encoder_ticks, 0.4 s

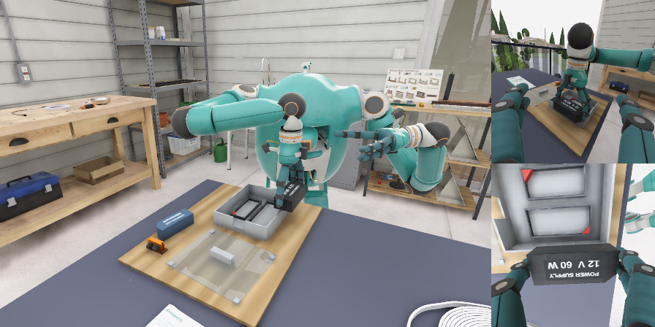R joints 102 51 -58 114 -90 100 109, 441 -71 94, 3 2 -100, -91 41 -1, 118, tips 0 -67 146, 12 68 147, -12 68 147. L joints 41 36 13 132 -79 68 -114, 413 87 231, 19 -98 -7, -98 -20 5, 126, tips 0 75 145, 12 -74 147, -12 -74 147. Torso joints 386. Camera 1139 -125 454, -92 -9 -37, -9 100 0
3206,2629,1389,3351,1021,3184,3289,118,0,-67,146,12,68,147,-12,68,147,2513,2453,2195,3551,1154,2819,750,126,0,75,145,12,-74,147,-12,-74,147,386

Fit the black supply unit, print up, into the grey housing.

3134,2774,1439,3434,1018,3139,3217,103,0,-27,147,12,34,150,-12,34,150,2512,2453,2195,3551,1154,2819,750,126,0,75,145,12,-74,147,-12,-74,147,386
